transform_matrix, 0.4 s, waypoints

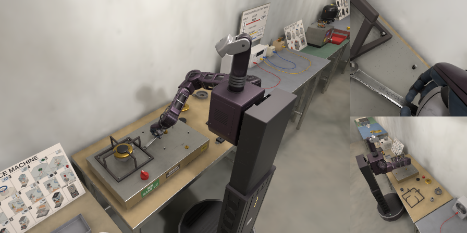R 416 125 110, 0 0 -100, 100 7 0, 4, tips 14 26 90, 16 48 91, 6 38 54, -8 36 48, -18 35 44. Base. Camera -375 757 1030, 56 -56 -61, -70 -71 0
matrix: -0.068 0.998 -0.002 0.416 0.998 0.068 0.001 0.125 0.001 -0.002 -1.000 0.110; gripper: 0.004; thumb: 0.014 0.026 0.090; index: 0.016 0.048 0.091; middle: 0.006 0.038 0.054; ring: -0.008 0.036 0.048; little: -0.018 0.035 0.044
base: 0.000 0.000 0.000

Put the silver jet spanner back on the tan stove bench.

matrix: -0.068 0.998 0.000 0.436 0.998 0.068 0.001 0.012 0.001 0.001 -1.000 0.176; gripper: 0.000; thumb: 0.015 0.031 0.088; index: 0.016 0.044 0.090; ring: -0.008 0.035 0.048
